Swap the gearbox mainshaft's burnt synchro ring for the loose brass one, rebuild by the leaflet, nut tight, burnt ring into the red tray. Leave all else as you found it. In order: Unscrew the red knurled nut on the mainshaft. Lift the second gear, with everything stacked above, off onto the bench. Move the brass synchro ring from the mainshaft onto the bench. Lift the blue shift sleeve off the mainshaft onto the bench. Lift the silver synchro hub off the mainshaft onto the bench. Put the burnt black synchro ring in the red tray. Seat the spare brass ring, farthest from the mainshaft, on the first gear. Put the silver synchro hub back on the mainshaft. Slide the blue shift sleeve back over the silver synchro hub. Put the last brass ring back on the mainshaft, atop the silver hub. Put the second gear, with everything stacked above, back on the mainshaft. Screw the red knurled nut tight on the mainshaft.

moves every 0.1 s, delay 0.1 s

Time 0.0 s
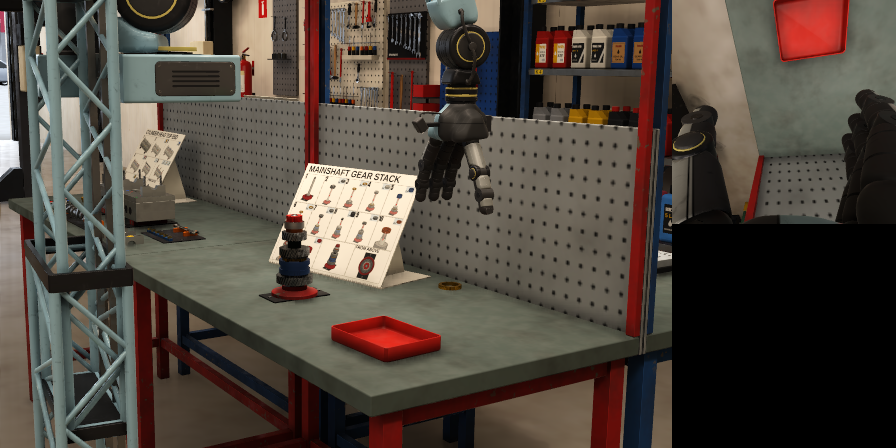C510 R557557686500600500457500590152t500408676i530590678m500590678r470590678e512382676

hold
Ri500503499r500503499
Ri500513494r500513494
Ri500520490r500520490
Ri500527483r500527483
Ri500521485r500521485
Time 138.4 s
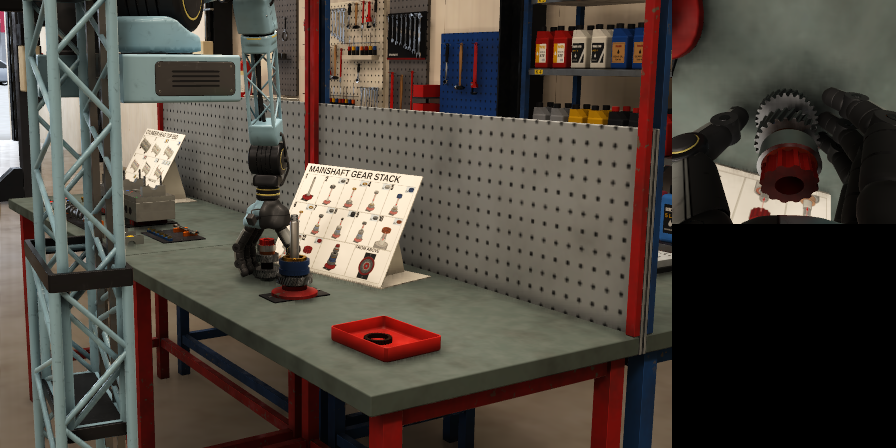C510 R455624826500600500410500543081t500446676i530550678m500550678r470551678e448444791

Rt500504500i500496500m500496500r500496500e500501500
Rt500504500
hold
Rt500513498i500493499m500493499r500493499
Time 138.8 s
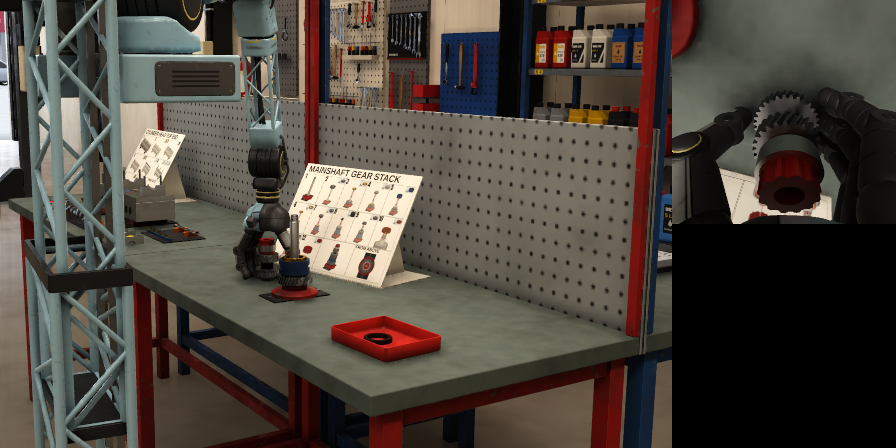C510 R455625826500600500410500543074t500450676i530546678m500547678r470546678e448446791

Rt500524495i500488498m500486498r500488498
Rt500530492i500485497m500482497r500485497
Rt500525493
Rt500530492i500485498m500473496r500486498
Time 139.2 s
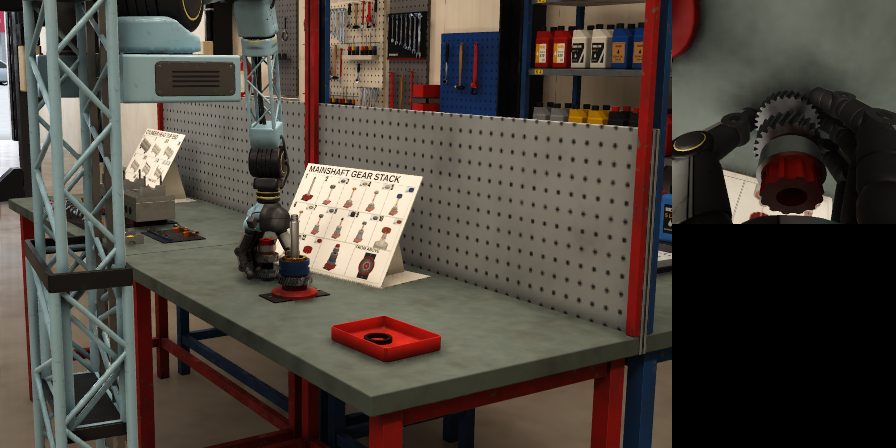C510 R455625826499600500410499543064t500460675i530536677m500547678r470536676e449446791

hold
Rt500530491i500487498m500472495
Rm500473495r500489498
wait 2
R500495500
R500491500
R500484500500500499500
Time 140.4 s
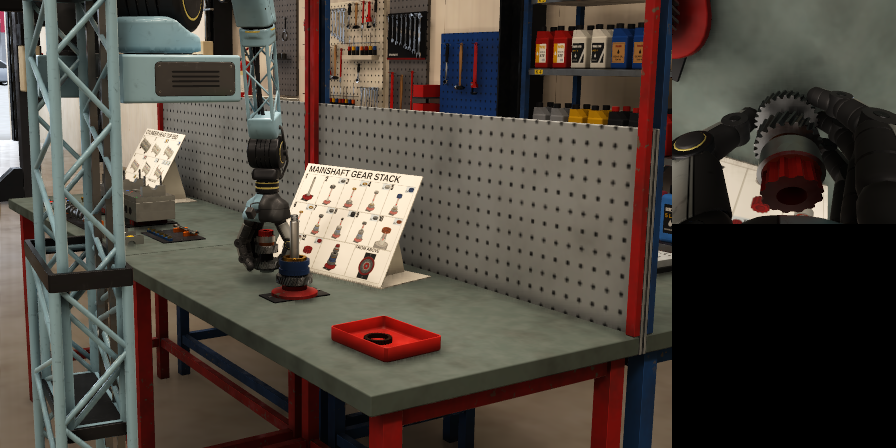C510 R455615826500600500410500543064t500459675i530534677m500546679r470534677e447434789

R502447494
R506448487
R511452478
R515458469
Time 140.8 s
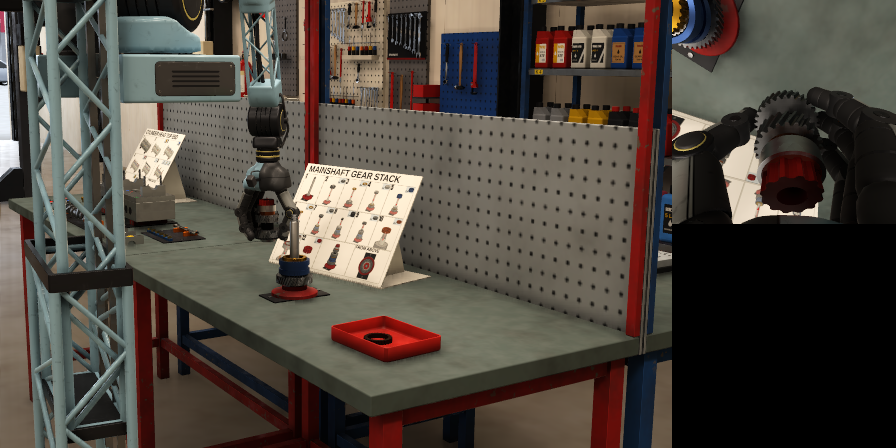C510 R457595822500600500409500542064t500459675i530534677m500546679r470534677e448415781

R517462465
R517464462
R517464462
R517464462
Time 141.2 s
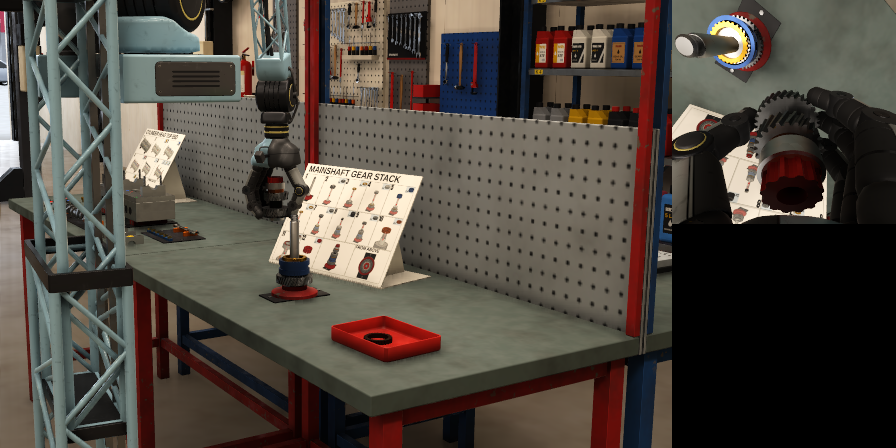C510 R464580808500600501409500542064t500459675i530534677m500546679r470534677e455399771

R517465462
R516468465
R515473469
R512484475
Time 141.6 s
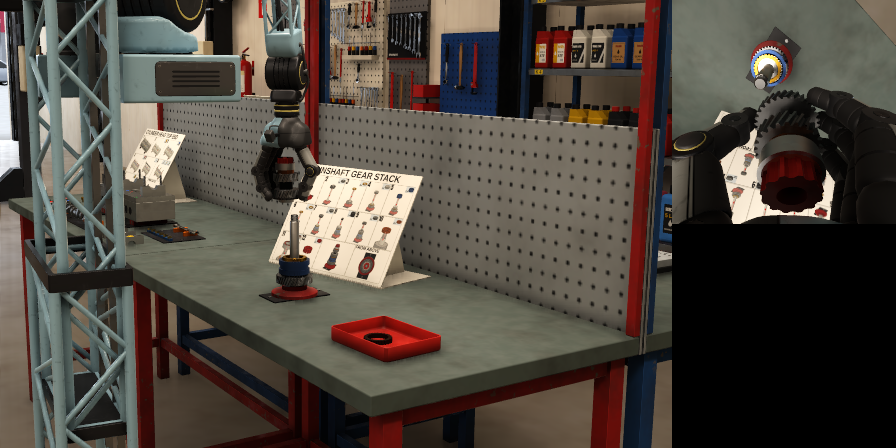C510 R471568793500600501409500542064t500459675i530534677m500546679r470534677e460387759

R509495481
R506508488
R504516493
R501517496
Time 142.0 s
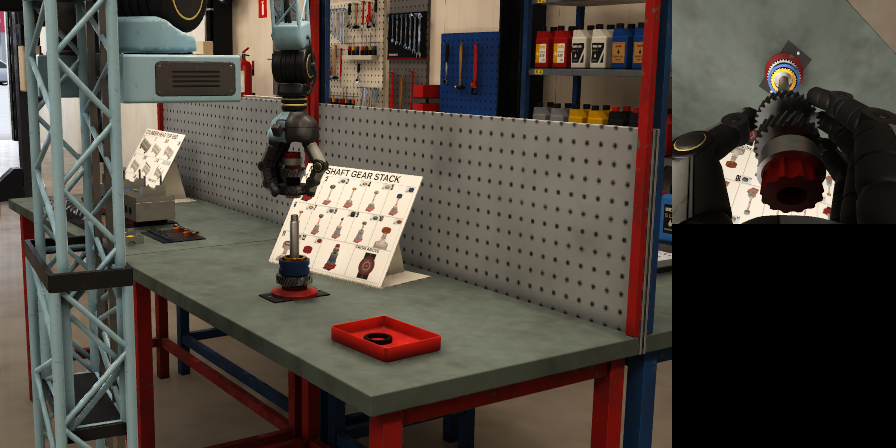C510 R474568786500600500409500542064t500459675i530534677m500546679r470534677e464389758

R500511498
hold
hold
R500496500
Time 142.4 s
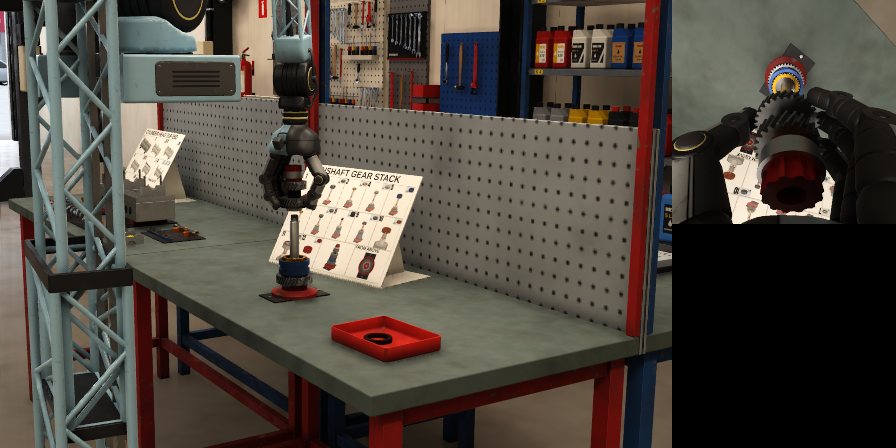C510 R475574785500600500409500542064t500459675i530534677m500546679r470534677e465392761

hold
R500497500500500501500
R500500501500500502500
R501504501500500502500
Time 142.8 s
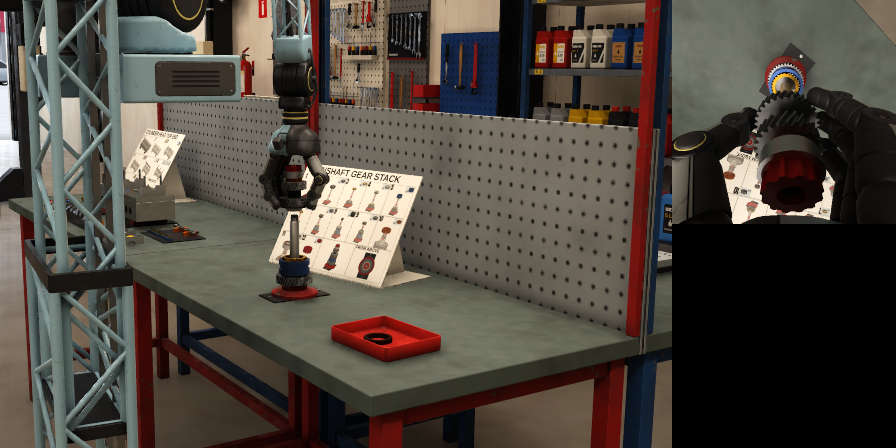C510 R475574786500600500409500542064t500459675i530534677m500546679r470534677e467392760

R500510500500500502500
R499514500
R499515499
R500514500
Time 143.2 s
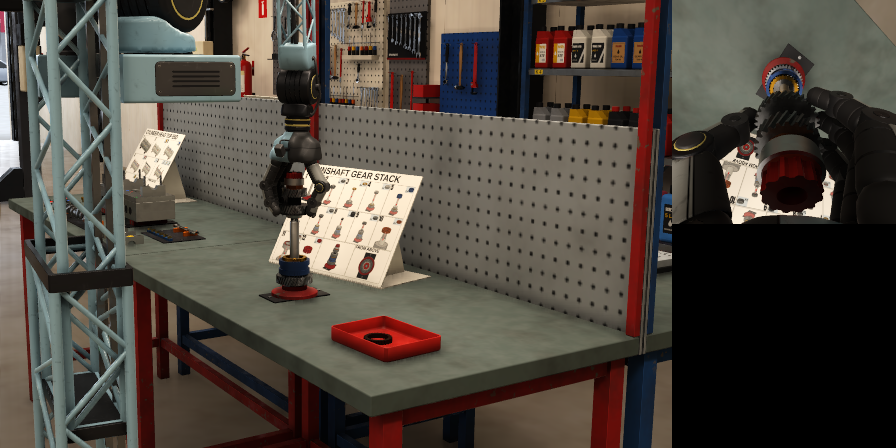C510 R475580786498600500409498542064t500459675i530534677m500546679r470534677e470398763

R500514500
R500515500
R500516500
R500516500
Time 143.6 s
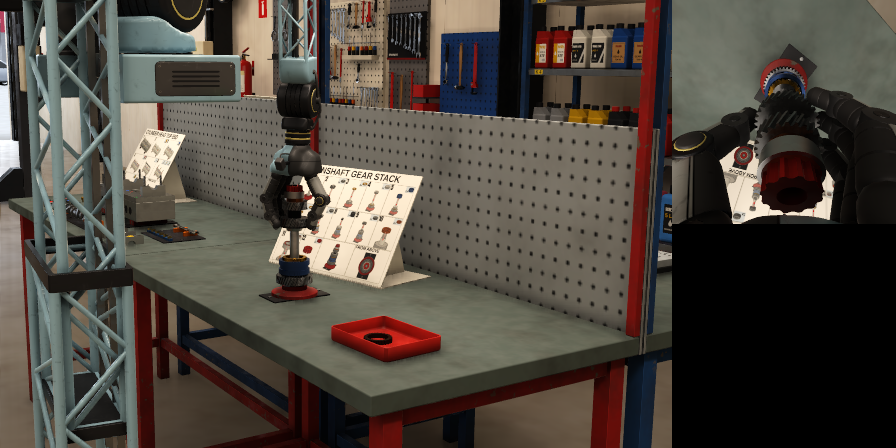C510 R475588786497600499410498542064t500459675i530534677m500546679r470534677e472405767

R500515500
R500515500
R500515500
R500515500
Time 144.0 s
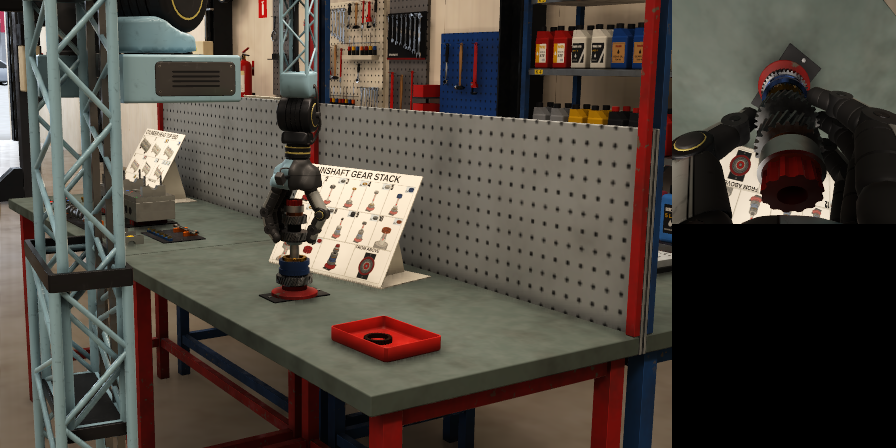C510 R475596786497600500410498543064t500459675i530534677m500546679r470534677e473413771

R500513500
R500511500
R500508500
R500506500
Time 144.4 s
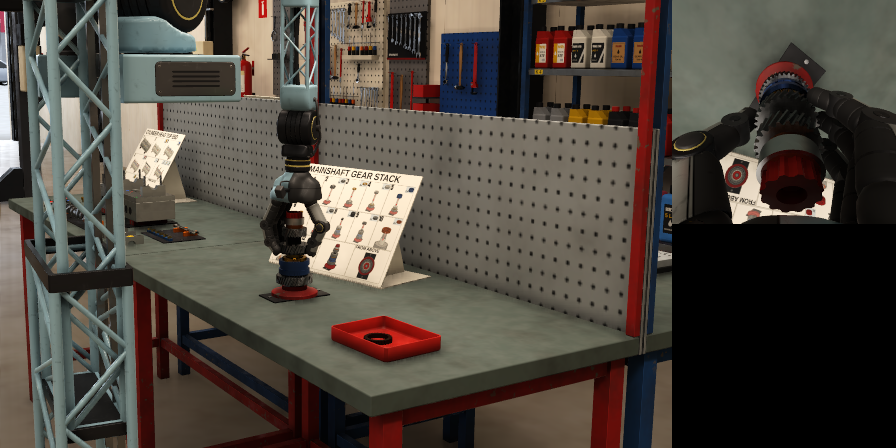C510 R475602786498600500409498542064t500459675i530534677m500546679r470534677e474419773

hold
hold
hold
R500503500t500525495i500495499m500478496r500495499
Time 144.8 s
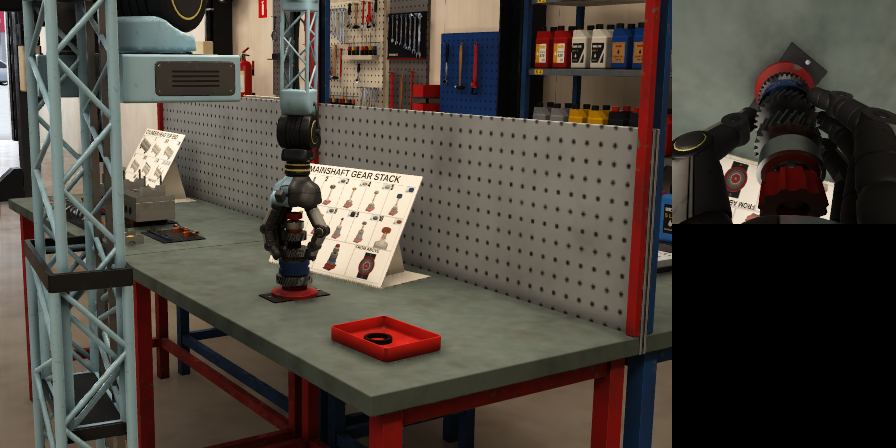C510 R475604786498600500409498542063t500459675i530534677m500546679r470534677e474419774

Rt500506503i500516505m500493502r500512504
Rt500480508i500555500m500518505r500555500
Rt500455503i500572489m500538501r500576488
Rt500452498i500562480m500536498r500564481
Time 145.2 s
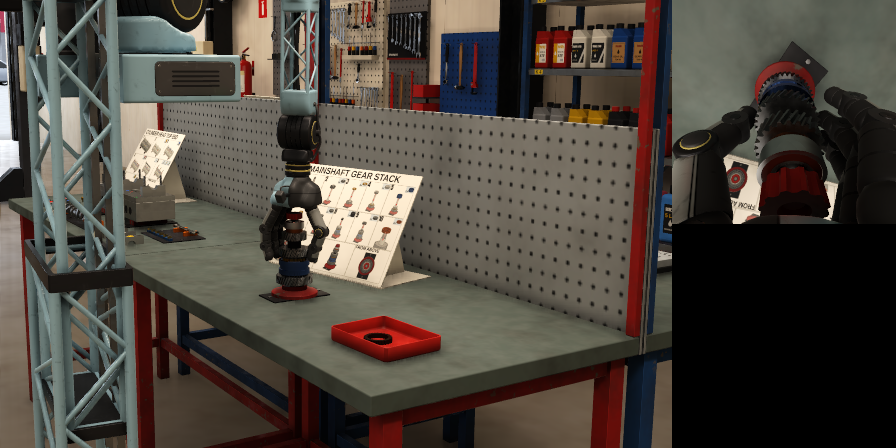C510 R475604786498600500409498542100t500441682i530583679m500565683r470584679e474420774

Rt500466494i500535483m500524495
R500499499t500485495i500517489m500512497r500516489
Rt500492496i500510492m500506498r500510492
Rt500496498i500507494r500508494
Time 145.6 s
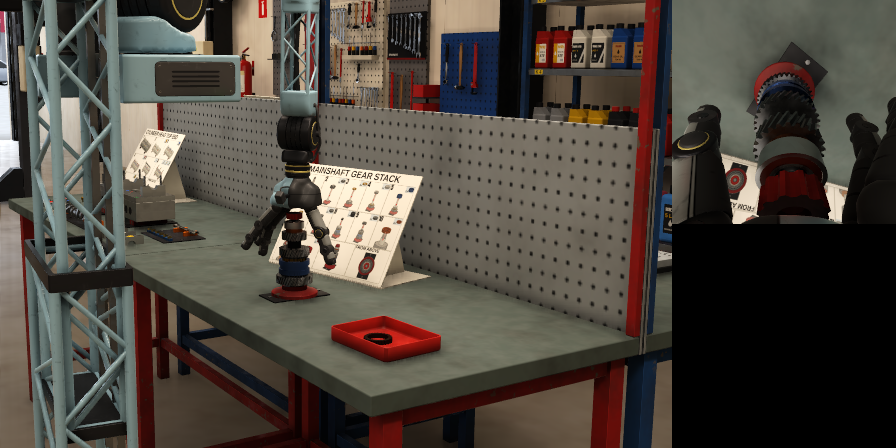C510 R475604786497600500409498542152t500410677i530620661m500590679r470620661e474420774

R499497499t500501499m500497500r500505496
R499491499t500506500m500494500
R499484500500500499500t500509500m500491500
R499476501t500510499m500490499
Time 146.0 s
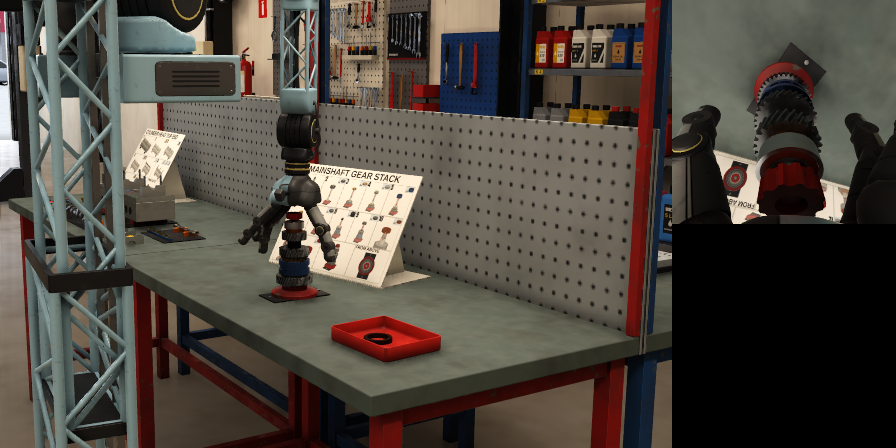C510 R475601786498600500409498542146t500414677i530624657m500583679r470622659e473417773

R498472500t500509499m500490499
R499470500500500499500t500508499m500490499
R499471500t500507500m500490500
R498471501t500507500m500490500
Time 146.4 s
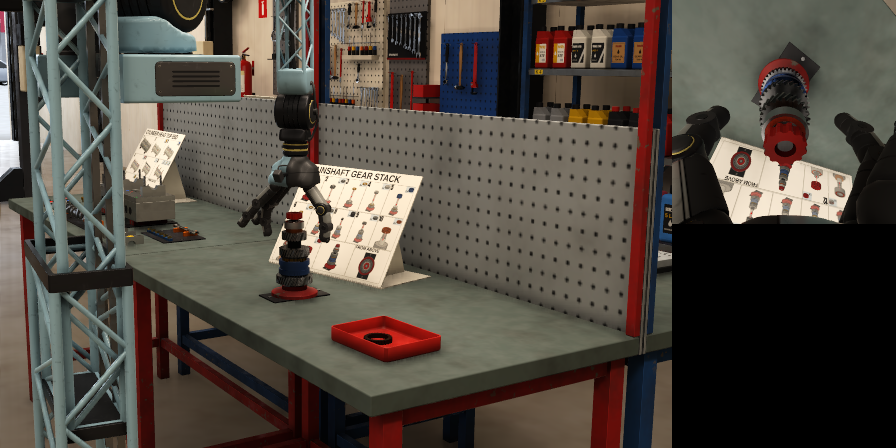C510 R474589786499600500409499542122t500425676i530624657m500570678r470621660e469405769

R499474500499500499500t500507500m500489500
R500480500t500507500m500489500
R500488500500499500500t500508499m500489500
R500495501500498500500t500508499m500489500
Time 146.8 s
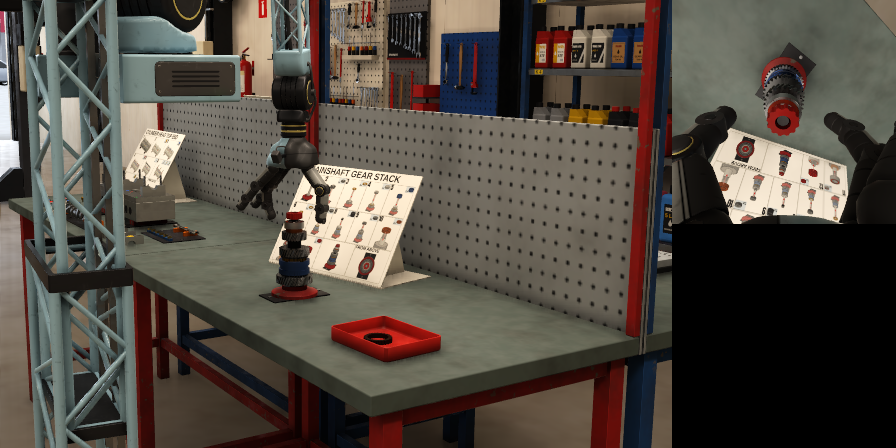C510 R473580786500600500409500542100t500433676i530624657m500556678r470621660e466398765

R501499500500496500500t500509500m500489500
R500500500500494500500t500509500m500489500
R499500499500493500500t500509500m500489500
R500500499500492500500t500509500m500488500
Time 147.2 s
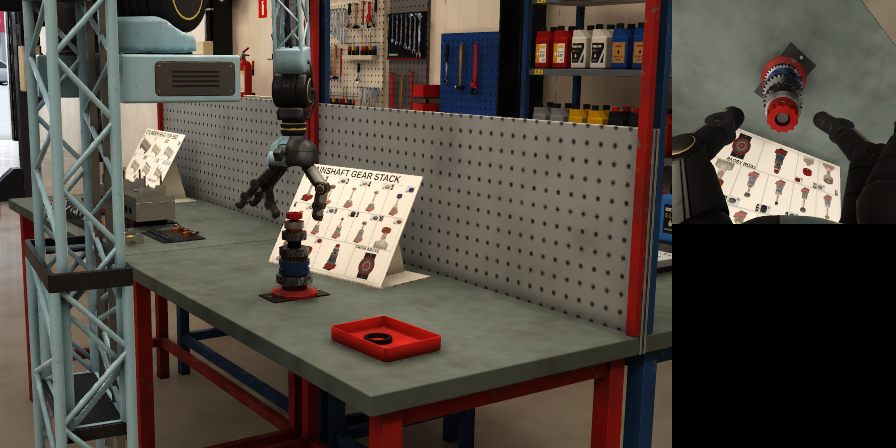C510 R473580786500600500406500535077t500443676i530624657m500543678r470621660e466398765

R500500500500491500500t500509500m500490500e498500501
R500500500500490500500t500510500m500495500
R500500500500490500500t500511500m500497500
R500500499500489500500t500512500m500498500
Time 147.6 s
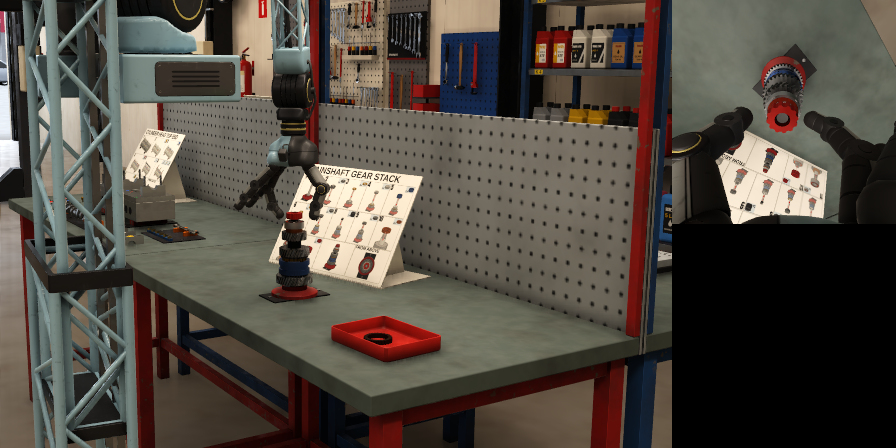C510 R473580786500600500402500521057t500454676i530624657m500534678r470621660e466398765

R500500499500489500500t500512500
R500500499500488500500t500506499i500498502m500488497r500502498
R500500500500488500500t500501500i500501500m500499500r500503497
R500500500500487500500t500502500m500502501
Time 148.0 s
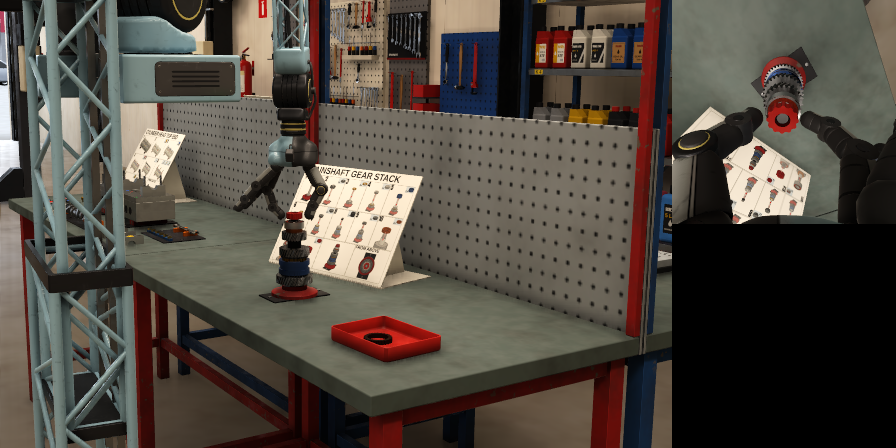C510 R473580786500600500400500504041t500463676i530624657m500527677r470621661e467398764

R500499500500487500500r500505496
R499499500500487500500t500503500
R499500500500487500500
R500500499500487500500t500501500m500501500r500501499
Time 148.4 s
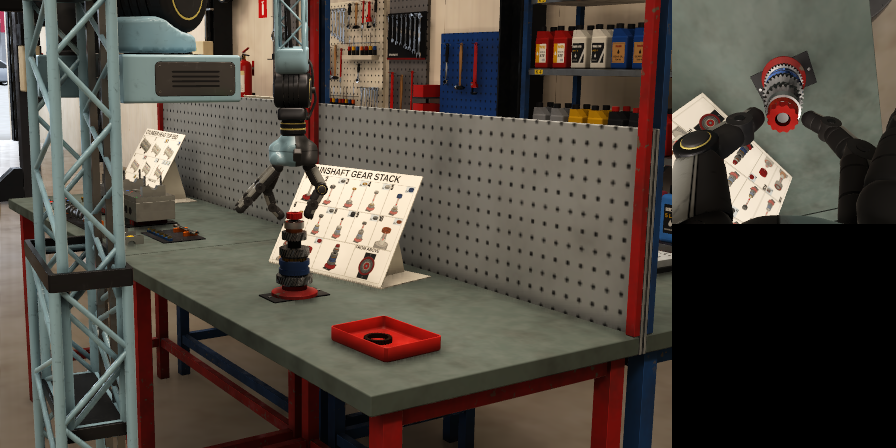C510 R473580786501600500401501485044t500465676i530623658m500532678r470625657e468398764

R500500499500487500500
R500500500500488500500
R500500500500488500500
R500500500500488500500
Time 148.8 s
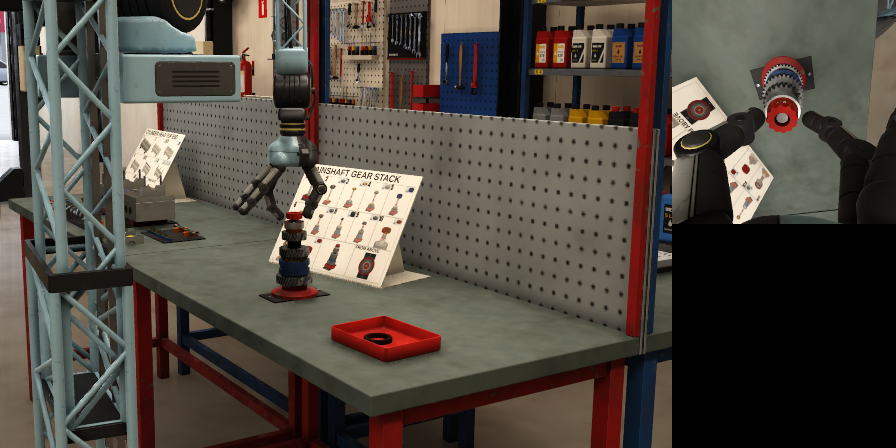C510 R473580786501600500405501469044t500465676i530623658m500532678r470625657e468398764

R500499499500489500500
R500499499500490500500
R500500499500490500500
R500500499500491501500
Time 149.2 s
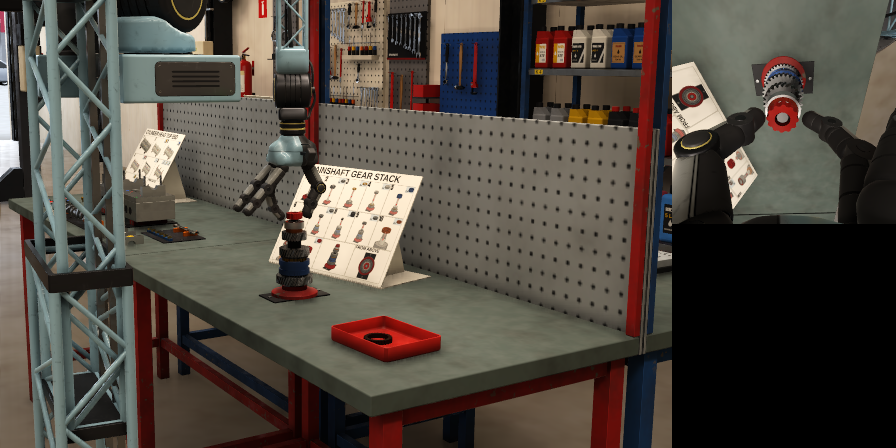C510 R473580786501600500412501452044t500465676i530623658m500532678r470625657e469398763

R500500500500492501500
R501500500500493500500
R500500500500493500500
R500500500500495500500
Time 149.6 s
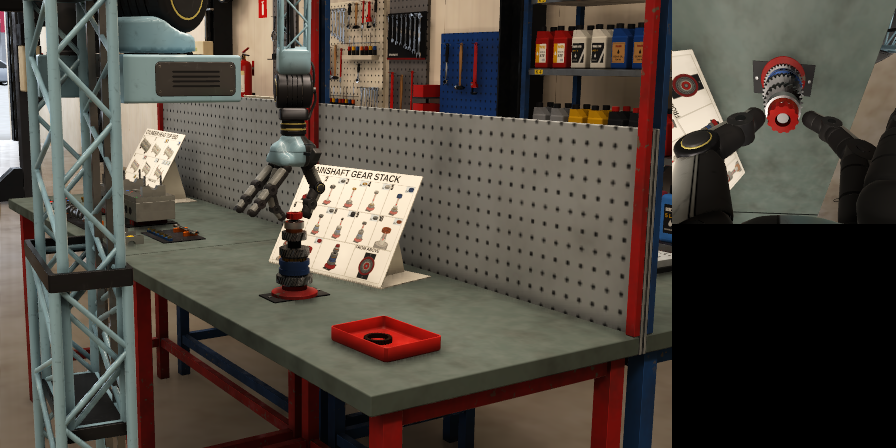C510 R473580786500600500417500444044t500465676i530623658m500532678r470625657e471398762

R501500499500497500500
hold
hold
hold
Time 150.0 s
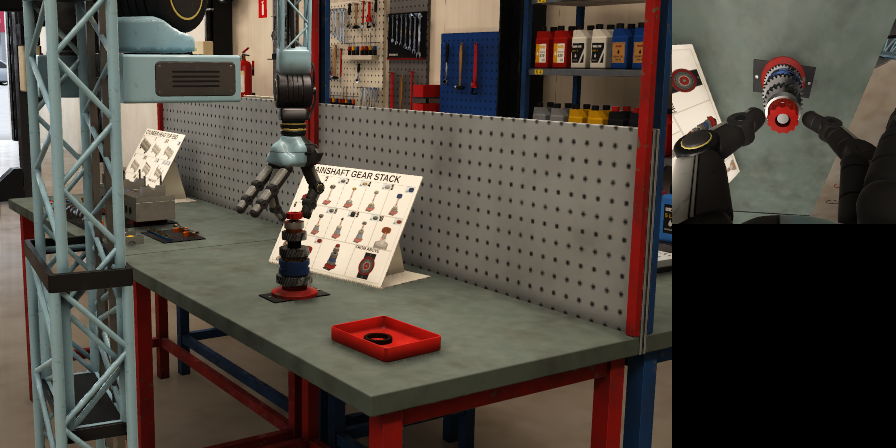C510 R473580786500600500420500441044t500465676i530623658m500532678r470625657e472398762

Rt500503500m500496500
R500499500t500505500m500495500
Rm500495500
Rt500505500m500496500
R500500500t500502500i500501499m500495499
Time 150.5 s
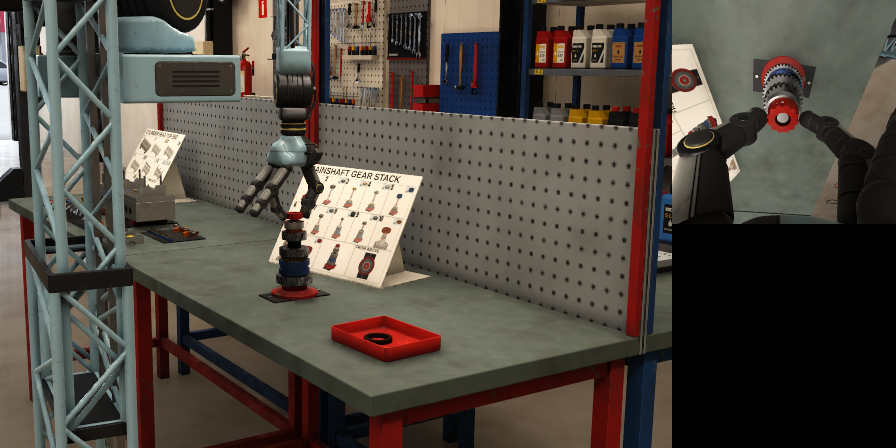C510 R473580786500600500420500441036t500469676i530623658m500528678r470625657e471398762

Rt500511497i500498501m500483494r500496503
Rt500520493i500495504m500470487r500493506
Rt500522492i500492506m500468486r500493506
Ri500494505m500470488r500492506
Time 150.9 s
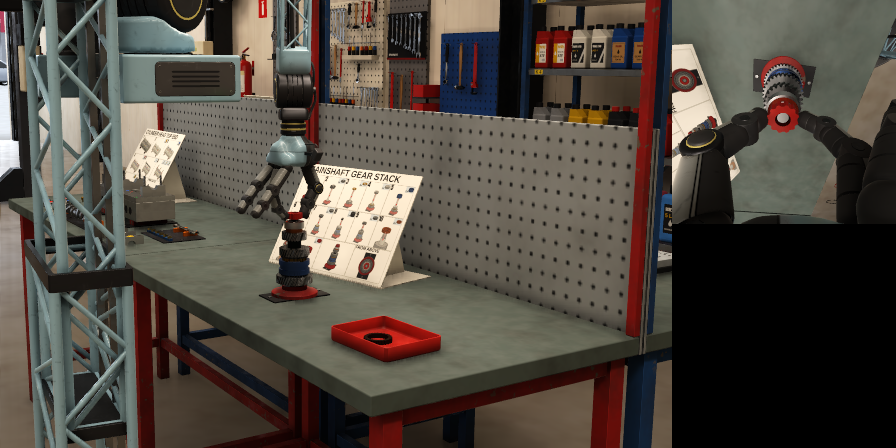C510 R473580786500600500420500441031t500470676i530618663m500525677r470621660e471398762

Rt500520493i500496503m500471488r500492506
R500499500500505500500t500519494i500498501m500472489r500492506
R500499500500515500500t500518494m500473490r500492505
R500499500500529500500i500498501m500474490r500492505
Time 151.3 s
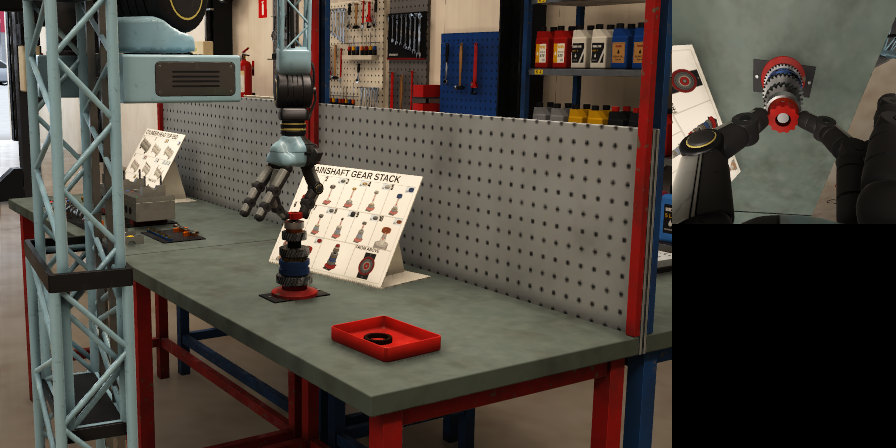C510 R473580786500600500417500445031t500471675i530609670m500525677r470611668e471398762

R500499500500542499500i500495503r500493504
R500499500500549499500t500517495i500494503m500475491r500493504
R500499500500551500500
R500499500500551500500t500516495i500495502m500476491r500495502
